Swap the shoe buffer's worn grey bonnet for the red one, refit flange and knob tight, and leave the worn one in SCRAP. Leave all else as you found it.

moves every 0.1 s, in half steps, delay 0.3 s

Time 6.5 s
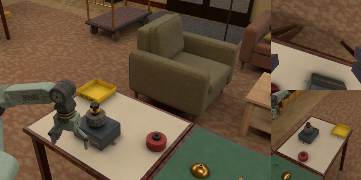C533 R438698456500600500404500529120e356668480

hold
R500494500
R500480500e500482500
R500464500e500464500
R500454500e500454500
R500458500e500456500
R500466500e498462501
R500482500e498478501
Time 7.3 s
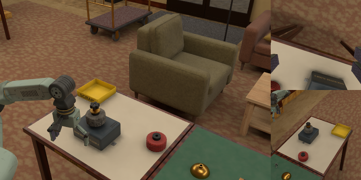C533 R438692456500600500404500529120e356664480

hold
hold
hold
hold
B502500500
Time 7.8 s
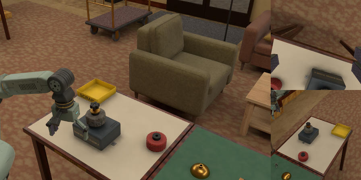C533 R438687456500600500404500529120e356657480

B509502500
B520504500
B532507500
B543509500
B552511500
B558513500
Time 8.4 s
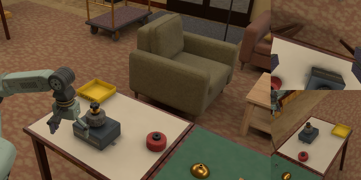C533 R438686459500600500404500529120e357657484

B562513500
B564513500
B563513500
B560513499
B557512499
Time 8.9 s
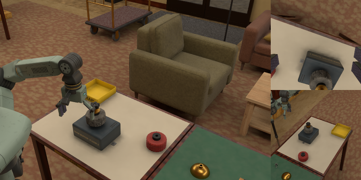C533 R440687485500600500404500529120e359657512

B550511500
B539509500
B528506500
B517503500
hold
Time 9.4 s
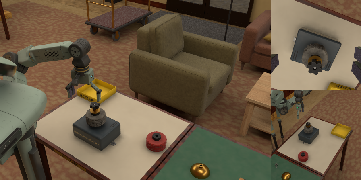C533 R443687518500600500404500529120e362657544

hold
hold
hold
hold
hold
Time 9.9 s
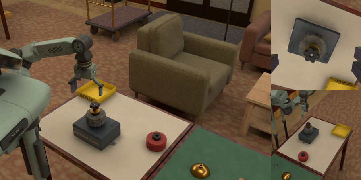C533 R444687529500600500404500529120e363657552

hold
R505510506500518500460
R510520515500538500460
R513532523500556500460
R515538526500566500460e517542525
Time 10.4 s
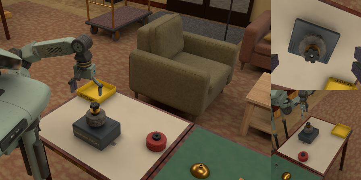C533 R444686528500600500404500529120e362657552

R517538528500570500460e510528515
R515534526500568500464e505518509
R513528520500560500500e502512506
R510522515502548499500e505514506
R505510509502526499500
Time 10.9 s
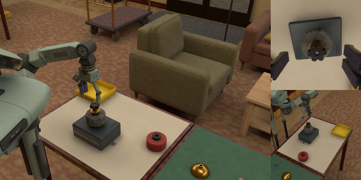C533 R447695534500600500431500572089e367667559

R502504503500510500500
R500500500
hold
hold
hold
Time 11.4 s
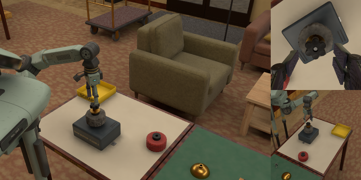C533 R450699538500600500460500592062e368670560

R500518500
R501534502503500500500
R501540502
R502536499
R500530500e489504499
R500520500e488492494
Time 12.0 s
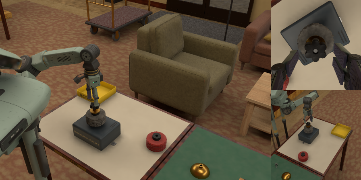C533 R450703538500600500460500592062e368672561

R500510500e489492496
hold
hold
hold
R500500500500498500460
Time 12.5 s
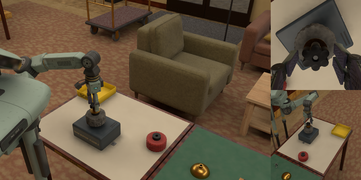C533 R450710538500600501460499592062e366673561

R500500500500498500460
R500500500500500500460
R500498500500500500460
R500500500500500500460
R498500501500500500490
R498500501500500500490
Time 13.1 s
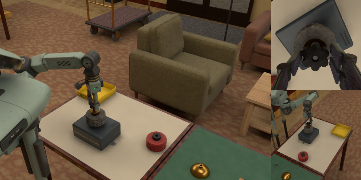C533 R450710538500600501459499591051e366672561

R498500501500500500490
R498498501500476500500
R498498501500434500500
R498498501499402498500
R498496501499392498500e487464480
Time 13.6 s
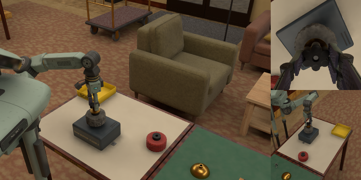C533 R450710538500600500459500591043e366673561

R500496500499388498500e490474485
R500496500499388498500e495490494
R500496500500390497500e501504502
R500494500500388497500e496498498
R500494500500390497500e499494496
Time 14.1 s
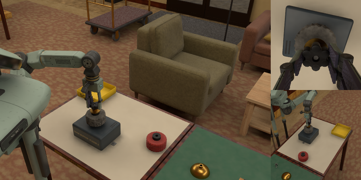C533 R450710538500600500405500532043e363664556

R501494502502390499500e498502501
R501494502502392499500e500506503
R501494502502388499500e498494497
R501494502502388499500e499496498
R501494502502392499500e500500500
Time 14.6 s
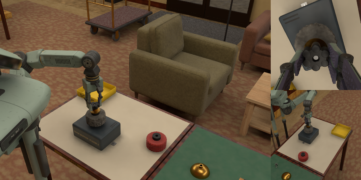C533 R450710538500600500422500438043e363664556

R501494502502390499500e499498498
R501494502502390499500e500500500
R501494502502390499500e500496497
R501494502502390499500e499492496
R501494502502388499500e502496499
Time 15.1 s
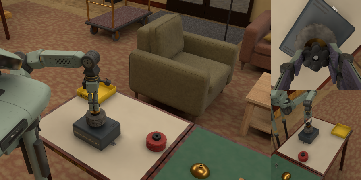C533 R450710538500600499511499401043e363664556

R501494502503390500500e504504505
R501494502503390500500e500494497
R501494502501390502500e501490494
R500494503501390502500e503498500
R500494503501390502500e500492497
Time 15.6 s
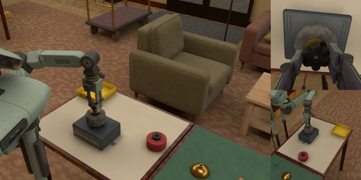C533 R450710537500600499590499457043e363665557

R500494503501388502500e502490496
R500494503500392500500e496474485
R500494503500414500500
R500496503500454500500
hold
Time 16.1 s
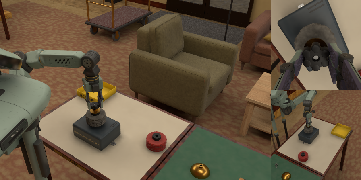C533 R450709537501600500590500544043e362664556

hold
R500500500
hold
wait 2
R500500500500500500514
hold
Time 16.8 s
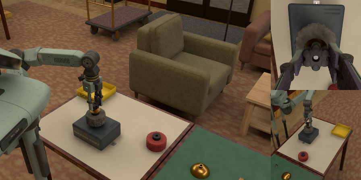C533 R450709537501600500557500582043e361659553

hold
hold
R500500500500504500500
R498498501500538500500
R498498501501580502500
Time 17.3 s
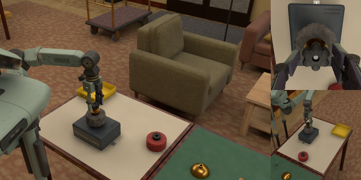C533 R450709537501600500557500582057e361659553

R501498502501602502500e519556534
R503500500500608500500
R500502500500608500500e517546522
R499502498501610502500e510524513
R499500498501610502500e504502502
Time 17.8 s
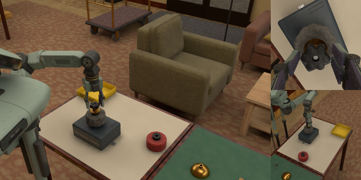C533 R450709538500600500589499546057e363666558

R500498500500608500500e504504502
R500500500500608500500e503502500
R501500502500610500500e498492497
R500500500500610500500e500500500
R500500500500608500500e500502500
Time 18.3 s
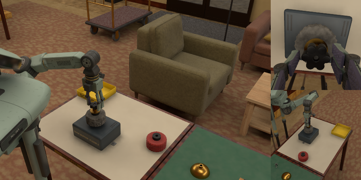C533 R450709538500600500581500442057e366673561

R500500500500610500500e498494497
R500500500500608500500e500500500
R500500500500610500500e503500500
R500500500500608500500e501502502
R500500500500608500500e500500500
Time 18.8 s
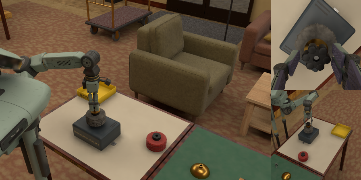C533 R450709538500600500494500400057e365672560

R500500500500608500500e499496498
R500500500500610500500e502498499
R500500500502610499500e501504502
R500500500502610499500e500502500
R500500500501612502500e502496499
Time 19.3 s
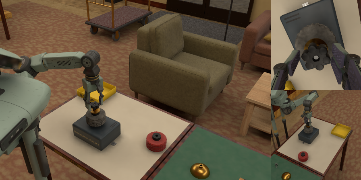C533 R450709538500600500412500452057e366672561

R500500500501608502500e502498499
R500500500500608500500e499498498
R500500500500608500500e502506503
R500500500500608500500e500500500
R500500500500572500500
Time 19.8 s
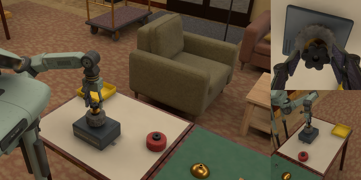C533 R450709538500600501408500540057e366672561

R500500500500530500500
R500500500500506500500
R500500500
R500500500500500500460
R500500500500500500460
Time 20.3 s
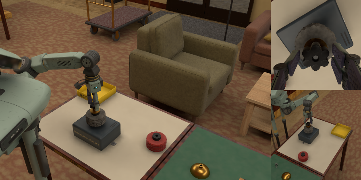C533 R450709538501600500458500591057e366673561

R500500500500500500460
R500500500500500500460
R500500500500498500490
R500500500500498500490
R500500500500498500490
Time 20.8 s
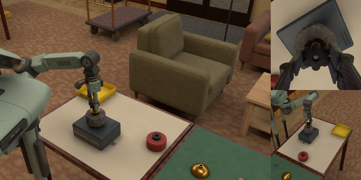C533 R450709538501600500458500591044e366674561

R500500500500464500500e491476489
R500498500500422500500
R500498500500398500500
R500496500500392500500e488460479
R500496500500392500500e497482490
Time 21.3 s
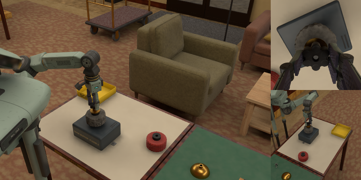C533 R450709538501600500442500582044e365672560

R500496500500390500500e500494497
R500496500500392500500e502502503
R500494500500390500500e500498500
R500494500500390500500e498494497
R500494500500390500500e500500500
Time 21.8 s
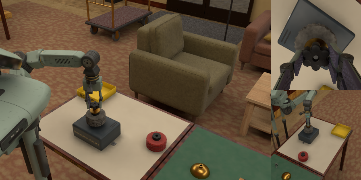C533 R450709538500600500400500496044e363664556

R500494500500390500500e504506505
R501494502500392500500e499496498
R501496502500390500500e498494497
R501496502502388499500e498502501
R501496502502392499500e500504503
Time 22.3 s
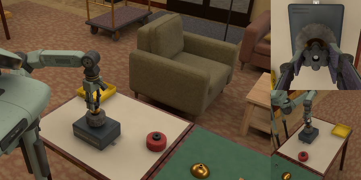C533 R450709538500600500449500414044e363664557

R501496502502390499500e499496498
R501496502502388499500e499496498
R501496502502388499500e499498498
R501496502502390499500e499498498
R501496502502390499500e501502502
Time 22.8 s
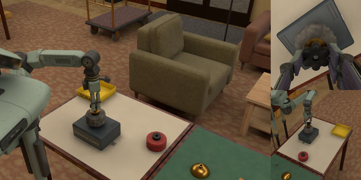C533 R450709538500600500536500407044e363664556

R501496502502392499500e500496497
R501496502502390499500e499492496
R501496502503390500500e502498499
R500496503503392500500e500496497
R500496503503390500500e498488494
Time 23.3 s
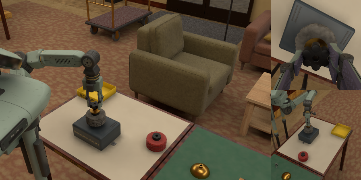C533 R450709537500600499600500492044e363664556

R500496503501392502500
R500496503501428502500
R500496503501468502500
hold
hold
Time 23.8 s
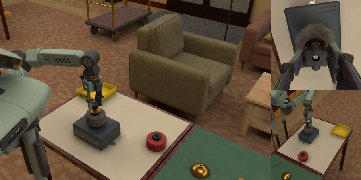C533 R450709538500600500564500577044e362661555

R500500500500500500500
hold
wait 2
R500500500500500500513
hold
hold
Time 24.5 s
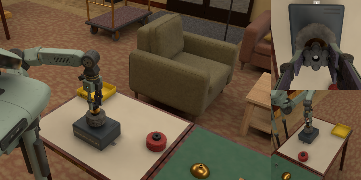C533 R450709538500600500558500582044e361658553

hold
R500500500500502500500
R500500500501530502500
R498498501501572502500
R500498503500600500500e516556533
